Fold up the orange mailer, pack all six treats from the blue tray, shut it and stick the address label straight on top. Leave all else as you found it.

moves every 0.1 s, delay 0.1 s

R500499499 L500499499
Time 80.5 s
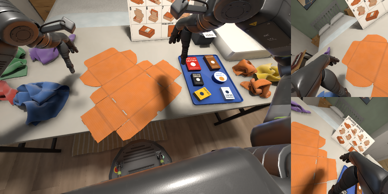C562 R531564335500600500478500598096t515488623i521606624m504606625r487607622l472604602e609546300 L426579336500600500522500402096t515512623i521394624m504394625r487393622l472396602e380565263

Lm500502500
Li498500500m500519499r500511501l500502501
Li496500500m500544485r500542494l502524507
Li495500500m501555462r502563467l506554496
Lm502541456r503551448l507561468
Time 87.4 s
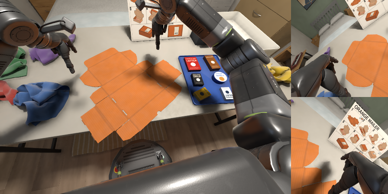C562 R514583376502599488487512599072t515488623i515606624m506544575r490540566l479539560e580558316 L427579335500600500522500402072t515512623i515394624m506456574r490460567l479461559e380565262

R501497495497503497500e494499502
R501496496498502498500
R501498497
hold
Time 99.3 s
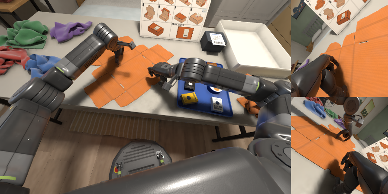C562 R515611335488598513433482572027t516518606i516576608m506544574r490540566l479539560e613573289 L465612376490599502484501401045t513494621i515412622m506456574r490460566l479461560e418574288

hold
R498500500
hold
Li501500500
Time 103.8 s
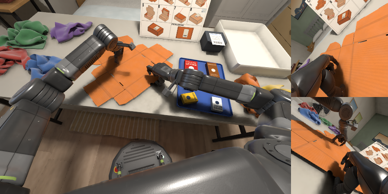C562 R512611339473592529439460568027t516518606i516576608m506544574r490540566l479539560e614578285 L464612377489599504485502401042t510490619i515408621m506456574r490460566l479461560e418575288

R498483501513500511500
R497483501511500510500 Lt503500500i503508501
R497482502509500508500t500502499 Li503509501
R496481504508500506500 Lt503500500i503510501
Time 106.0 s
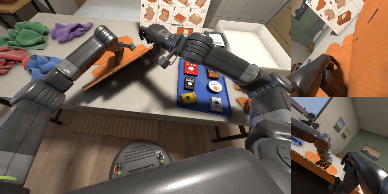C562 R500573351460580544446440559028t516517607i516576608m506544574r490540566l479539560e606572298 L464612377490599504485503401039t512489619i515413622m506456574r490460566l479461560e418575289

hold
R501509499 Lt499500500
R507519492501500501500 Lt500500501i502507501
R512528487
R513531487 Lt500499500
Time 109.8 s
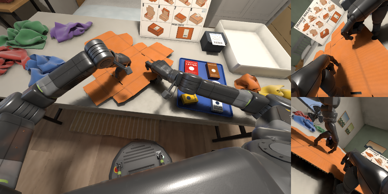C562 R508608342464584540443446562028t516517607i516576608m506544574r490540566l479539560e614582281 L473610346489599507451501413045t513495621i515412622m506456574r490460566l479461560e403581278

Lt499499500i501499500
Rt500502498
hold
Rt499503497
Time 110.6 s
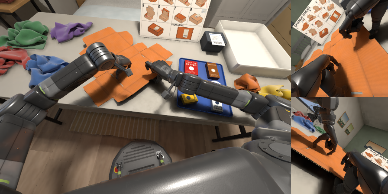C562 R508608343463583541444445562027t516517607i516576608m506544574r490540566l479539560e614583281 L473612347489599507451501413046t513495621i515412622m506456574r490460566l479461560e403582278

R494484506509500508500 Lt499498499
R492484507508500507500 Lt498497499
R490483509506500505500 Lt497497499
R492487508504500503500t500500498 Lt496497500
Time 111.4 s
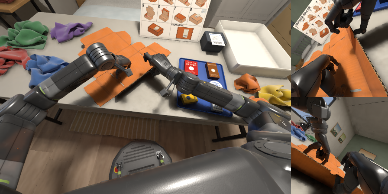C562 R504598348452569553453428551027t516518606i516576608m506544574r490540566l479539560e611590279 L473612347489599507452501412043t512490620i514409622m506456574r490460566l479461560e403582278

Rt501500499
R501504496498500498500 Lt498500500i503505501
R507512490494500495500t501499499 Li503505500
R511520486491500492500
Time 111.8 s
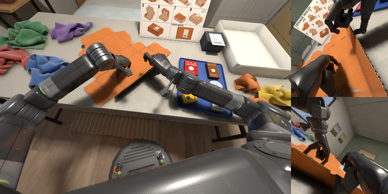C562 R504599348452570553452429551027t516518606i516576608m506544574r490540566l479539560e611589279 L473612347489599508452501412042t511490620i514410622m506456574r490460566l479461560e403582278

R512524486489500490500 Lt498501500i502506500
R513517484488500489500
R518503479488500489500
R518494480490500491500t499499500 Li502506501
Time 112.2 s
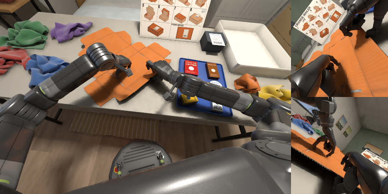C562 R509607341461582542445443560027t517518606i516576608m506544574r490540566l479539560e616582279 L473612347489599508452501412042t511491620i515411622m506456574r490460566l479461560e403582278

R510495488
R502499496498500498500
hold
R499499500
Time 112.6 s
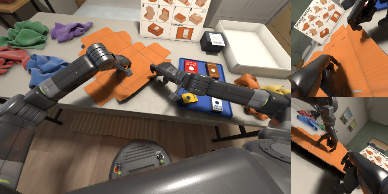C562 R515606336468588535441452565027t516518606i516576608m506544574r490540566l479539560e619574279 L473612347489599508452502412042t511491620i515411622m506456574r490460566l479461560e403582278

R499498500t500497501i500503500 L498507498i502506500
R500494502499499499500t499492509i499508509 L496501502498499501500
R500490503t499489514i499509514 L495493505498497501500i501507500
R500487503499499498500t499491512 L495480505499496501500t502502500
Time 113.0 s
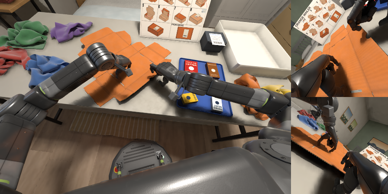C562 R515605336468589534440454565032t516514609i516580610m506544574r490540566l479539560e619574279 L473612347489599507452501412042t510491620i516412622m506456574r490460566l479461560e403582278

R500487502498498498500i500504505 L495466504500497500500t504503501i499500501
R501487502498498498500t498499502 L486463502500495500500i499496500
R501487502t500500501 L474466502500492499500t503501501i499495500
R500487502499499498500 L462470503500489499500
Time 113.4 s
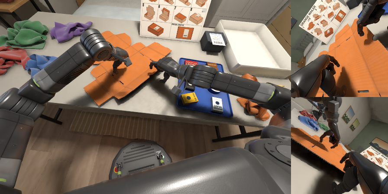C562 R515600337470590531437457565045t515506621i515588622m506544574r490540566l479539560e620570281 L470601349488599506457500410043t513494621i516416623m506456574r490460566l479461560e403576280

R499488503498497497500e499489507 L456472505500487499500t501500500e481483493
R497490506498493494500 L454473505500486499500
R495491508499490491500 L453477503500485499500
R493493510500487489500t499500499 L452491495504486499500t499500500
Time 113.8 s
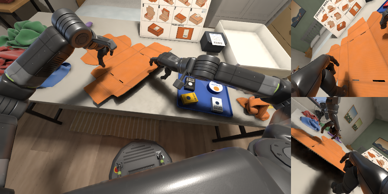C562 R515596339473592528432461563045t515506622i515588622m506544574r490540566l479539560e619566284 L453590351489599504474501404045t515494621i515412622m506456574r490460566l479461560e396570278

R493493510500485488500 L452507487509488500500
R492493510499485487500 L451516482511489500500t501500500
R492492509499485487500t501500500 L453517481512490499500t501500500
R493493510500485486500t500500501 L453518481512489499500e470510451
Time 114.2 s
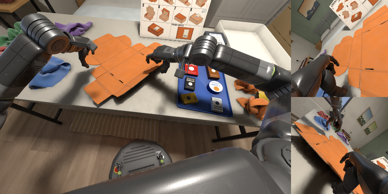C562 R513594343483596522416474548045t514506621i515588622m506544574r490540566l479539560e614563292 L434590348489599511492510401045t514494621i515412622m506456574r490460566l479461560e384573265

R493493511500485486500 L453519481512489499500
R493494510499485487500t500499500 L453518482511489499500
R493495510500485488500 L456516483511490499500
R493499508504485492500t499500500 L472510488507494500500
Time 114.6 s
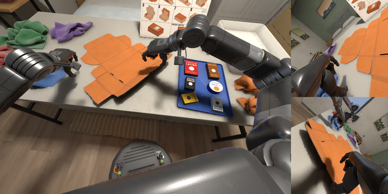C562 R511591348498598519404492528045t514506622i515588622m506544574r490540566l479539560e605561302 L414598341488596526507527404045t515494621i515412622m506456574r490460566l479461560e373576245

R493504507507484497500t501500500
R493509506509483501500t500501500
R493510506509482502500
R493510505509483502500t499500500
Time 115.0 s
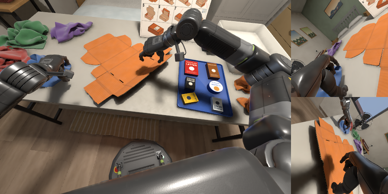C562 R508593351499596527400497505045t515506621i515588622m506544574r490540566l479539560e600561305 L407601339486594531512533406045t515494621i515412622m506456574r490460566l479461560e371576237

R492509505510483502500
R492509506510483502500
R492509506510482502500
R493510506509482502500e495507502
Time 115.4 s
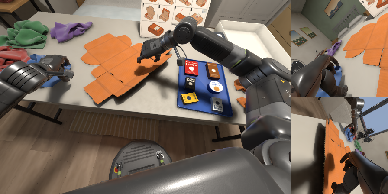C562 R504597354488592538402496480045t514506621i515588622m506544574r490540566l479539560e599565305 L407601339486594531512533406045t515494621i515412622m506456574r490460566l479461560e371576237

R493510506510483503500
R493509506510483503500
R493509506509484502500
R496505504506489501500
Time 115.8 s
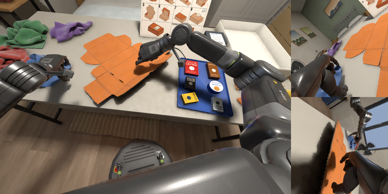C562 R500601357475585546410497457045t514506621i515588622m506544574r490540566l479539560e596568306 L407600338486594531512533406045t515494621i515412622m506456574r490460566l479461560e371576237

hold
hold
hold
hold
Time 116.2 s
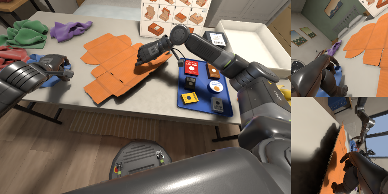C562 R499602358470583547415498448045t514506621i515588622m506544574r490540566l479539560e595570306 L407600338486594531512533406045t515494621i515412622m506456574r490460566l479461560e371576237

hold
R501499499
L500500500
hold
R501499499
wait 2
R500509501
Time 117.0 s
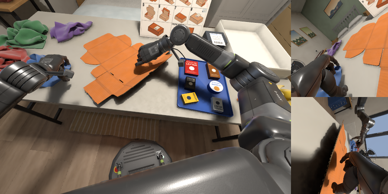C562 R499602358470583547415498448045t514506621i515588622m506544574r490540566l479539560e595570306 L407601339486594531512533406045t515494621i515412622m506456574r490460566l479461560e371576237

R500519502
R499523502
R499521501t499500500
R500518500t500499500
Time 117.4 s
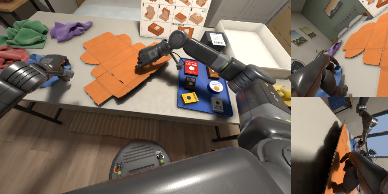C562 R499608359470583547415498448045t514506621i515588622m506544574r490540566l479539560e594573306 L407601339486594531512533406045t515494621i515412622m506456574r490460566l479461560e371576237

R501516499t501500500
R501512499t502500500
Rt503500500 L500500500500499500500
Rt505500500i502500501
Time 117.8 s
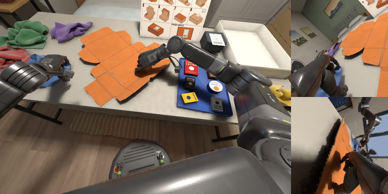C562 R499613360469582549414499448045t510506621i513588621m506544574r490540566l479539560e594575306 L407601339486594531512533406045t515494621i515412622m506456574r490460566l479461560e371577238

hold
Rt506500500i503500501
Rt507500500 Lt503498501i500496500m500500501
Lt529484500i501488499m500501515r500501504l500500501
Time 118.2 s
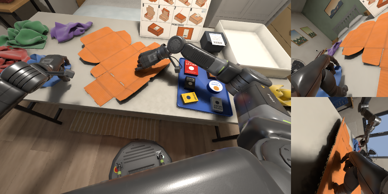C562 R499612360469582548414498448045t510506621i514588622m506544574r490540566l479539560e594576306 L407601339486594531513533407045t515494621i515412622m506456574r490460566l479461560e371577238

Rt508500500i503499501 Lt551461490i505468492m498471545r499491534l499499516
Lt553440474i507457482m497418543r494450554l493478540
Rt509501500 Lt527431460i509460477m499399513r493405532l483435536
Rt509502500i503499501 Lt492437460i507477483m501425485r494406496l481421508
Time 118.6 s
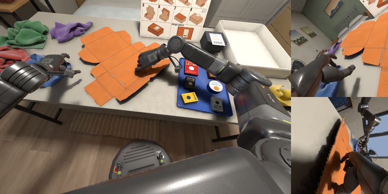C562 R499612360469582548415498448045t511506620i514588622m506544574r490540566l479539560e594576306 L407601339486594531513533407045t574448606i521373611m503404627r488434615l477451591e371577238

Lt482461474m501468482r497444477l487441485
Rt508503500 Lt482482490i502497497m500489491
Rt507504500 Lt491494498m500495495r500495495l500493493
Ri503498502 L498507505497501503500t495498500m500496496
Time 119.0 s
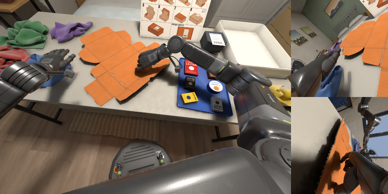C562 R499612361469582548415498448045t511506621i515589622m506544574r490540566l479539560e594576306 L407601339486594531513533407029t559398574i527357597m504350605r483357599l460379587e371577238

Rt506504499 L494522513493501509500t497499501
Rt506504499i503498501 L493533518490501513500i500500499
R500512499t504503500 L495537518489501514500e515509526
Rt504503500 L498532514491501512500t501500500e514507522
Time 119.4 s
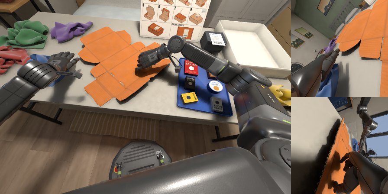C562 R499612360468582548415498448042t512509620i515589623m506544574r490540566l479539560e594576306 L404610344474594522508525403029t556396575i527357597m504347602r483356598l460378585e374579243

Rt503502500i503498501 L503527511494500508500e512508517
Rt502501500i503497501 L507520510t499500500
L510514511502500499500t497499500i500500501
R499512499499499498500t502501499i504497500 L512509512505500496500
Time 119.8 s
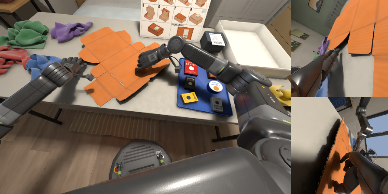C562 R499612360468582548414497448041t511510620i515589622m506544574r490540566l479539560e594576306 L405620348465593515506518402030t557397574i527356596m504347602r483356598l460378585e379583251

Rt501500499 L513507513507500494500t499499500
Rt501500500 L516506516508500492500t501500500i500499499
R501511499t501501500 L519505518508500491500i501499499
Rt501500500 L522502520507500490500t499500500
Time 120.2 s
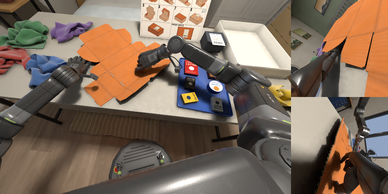C562 R499613360468582548415497448040t510510620i515587621m506544574r490540566l479539560e594576306 L412624354474594524508527404029t555396574i526356597m504347602r483356598l460378585e382587252

Rt501501500 L523499521505500491500t499500500
Rt501500500i504498502 L520490520503502493500t501500500
L516480517500506495500i500500499
L512473508496510496500i500500499
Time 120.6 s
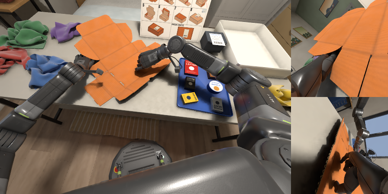C562 R499613361468582548415497448040t510511619i514588622m506544574r490540566l479539560e594576305 L420622362486594530510531406030t555396574i527356597m504347602r483356598l460378585e388590257

Rt501499500i505499501 L512472498492514496500i500500499
L512474490490516496500i500499497e488474505
Ri506499501 L513477486490517496500i500497496e489476504
Ri507500501 L512482488492513497500i500497496e493482503
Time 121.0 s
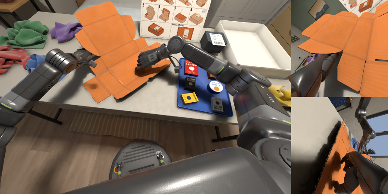C562 R499612361468581548414496449040t510510619i513587622m506544574r490540566l479539560e594576305 L425615362495597523496522403028t555396575i527359600m504347602r483356598l460378585e385583260

L507490493496507498500
L504495498
hold
Ri507501501 Lt503500499
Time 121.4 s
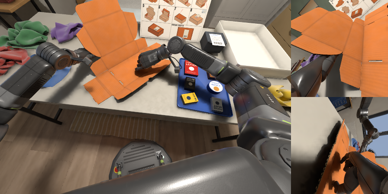C562 R499613361467581548414496448040t510510619i514587622m506544574r490540566l479539560e594576305 L428611358500599516484516403028t554396575i527358599m504347602r483356598l460378585e383579260

L502497500500501500500
R502514496 L504495501499506500500t503500498
R502516496i507501501 L507492503498511500500
Rt501500501 L509491504497515500500
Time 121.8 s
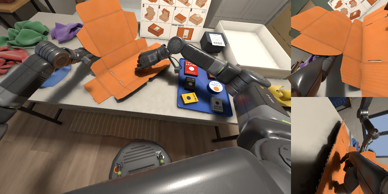C562 R499613361467581548414496449040t510510619i514587622m506544574r490540566l479539560e594576305 L429610359501599515479515403028t554396575i527358599m504347602r483356598l460378585e383578261

L510491504497516500500t503501499
R502516496t502501500i508501501 L511491501497516500500t503501499
Rt502499500i508501501 L513492497496515501500
Ri508501501 L517492489496515502500t504501499
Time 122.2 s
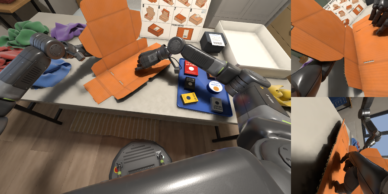C562 R499613361467581549414496449040t509511619i514588622m506544574r490540566l479539560e594576305 L432607360505599510459511410028t555396574i527358599m504347602r483356598l460378585e384575265

L519493484497514502500t503501500
R502516496 L514495486498510501500t502501500
Lt503501500
Ri509501502 Lt504501500
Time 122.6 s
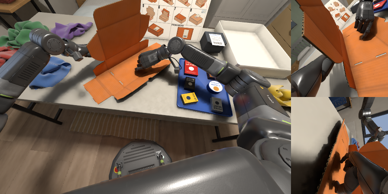C562 R498613361467581548414496449040t509511619i514588622m506544574r490540566l479539560e593577305 L438604355504600506445507417028t553395574i527358599m504347602r483356598l460378585e385574266

Rt503499501 Lt504501500
Lt505502500
Rt503498501 L506503493500501501500
L517509481499502501500t506503500
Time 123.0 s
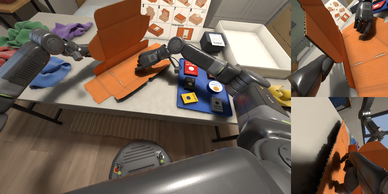C562 R498613361467581548414495449039t509512619i515588622m506544574r490540566l479539560e593577305 L438604355504600506445507417028t554395574i526358599m504347602r483356598l460378585e385574266

Rt503497500 L523515474
L520519476499501501500
L515518483t506503501
L510515488t504502501
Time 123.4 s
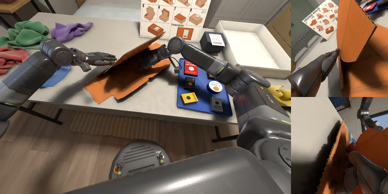C562 R498613361466581548414495449040t510511619i515588622m506544574r490540566l479539560e593577305 L446610346504600504443506418029t556396573i527358599m504347602r483356598l460378585e384577264

L506511492t506503501
Rt503499501 Lt507504502
L503506498t507504503
Lt508505504
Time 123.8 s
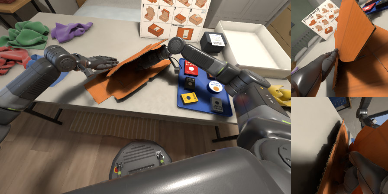C562 R499613361466581548414495449040t510511619i515588622m506544574r490540566l479539560e594577305 L448612344506600505444508417026t552394571i527358599m504347602r483356598l460378585e384579262

Ri509502501 Lt509505504
Lt508505505
Rt503498501 Lt509506505
hold
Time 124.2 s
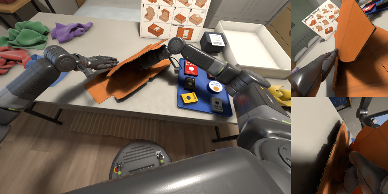C562 R499613362467581549414495449040t510511620i515588622m506544574r490540566l479539560e594577305 L448612344506600505444508417026t552394572i527358599m504347602r483356598l460378585e384579262

Rt503497501 Lt510507504
Lt511508505
Lt510507506
Rt502497500 Lt510507506
Lt511507506
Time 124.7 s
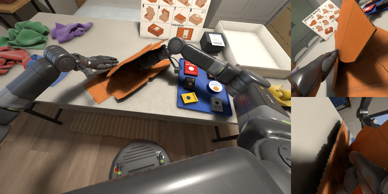C562 R498613361467581549414496449040t510511620i515588622m506544574r490540566l479539560e594577305 L448612344506600506444508417027t552395573i527358599m504347602r483356598l460378585e384579262

Rt502496500 Lt511508505
Ri509502501 Lt512509506
Rt503497501 Lt512509504
Lt511509505
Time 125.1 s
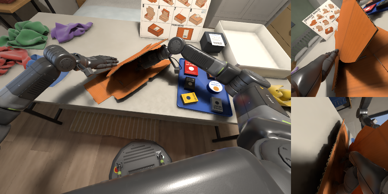C562 R498613361466581549414495449041t509510619i515588622m506544574r490540566l479539560e594577305 L448612344507600505445508417027t552395574i527358599m504347602r483356598l460378585e384579262

Rt503498500 Lt512509504
Rt503498500 Lt511507503
Lt510507504
Rt504498500 Lt511508505
Lt513509505
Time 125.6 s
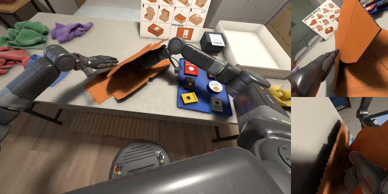C562 R498613361466581549414495449041t509510619i515588622m506544574r490540566l479539560e594577305 L448612344506600505445508417028t553395574i527358599m504347602r483356598l460378585e384579262

Lt515510504
Rt504499501 Lt515510504
Lt515510504
Rt505500501 Lt513509504
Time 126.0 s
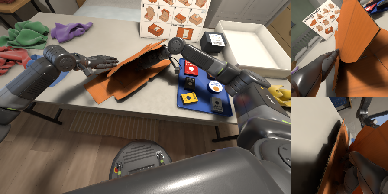C562 R498613361466581549414495448041t510510619i515588622m506544574r490540566l479539560e594577305 L448612344507600505445508417029t555396574i527358599m504347602r483356598l460378585e384579262

hold
Ri508502502 Lt515510504
Rt505499500 Lt513509504
Lt517511504
Rt506499500 Lt516511504
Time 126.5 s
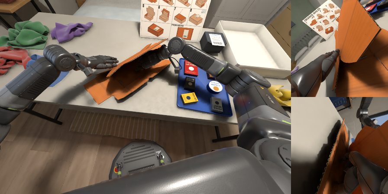C562 R499613361466581549414496449041t510511619i515588622m506544574r490540566l479539560e594577305 L448612344507600505445508417029t555397574i527358599m504347602r483356598l460378585e384579262

hold
Lt511508505
Lt510507505
Lt508506505
Lt508506504
Rt505500500 Lt507505504
Rt506500500 Lt511507504
Lt506504504
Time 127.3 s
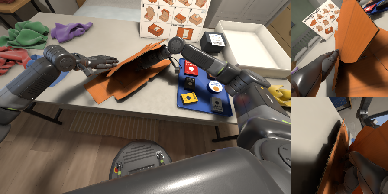C562 R499613361466581549415495448041t510510619i515588622m506544574r490540566l479539560e594577305 L448612344507600505445508417029t553396574i527358599m504347602r483356598l460378585e384579262

Rt505501500 Lt509506504
Lt507505504
Lt506505504i500499498
Ri508501501 Lt505504504i500498497
Lt504504504
Lt504503504
Lt502502503
Lt501502503
Lt501502503
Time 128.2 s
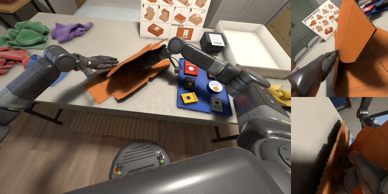C562 R499613362467581549414496448040t511511619i515589622m506544574r490540566l479539560e594577305 L448612344506600505444508418027t550395575i526359600m504347602r483356598l460378585e384579262

Lt502502503
Rt505501500 L499503501
L492494508
L484484517t505503503
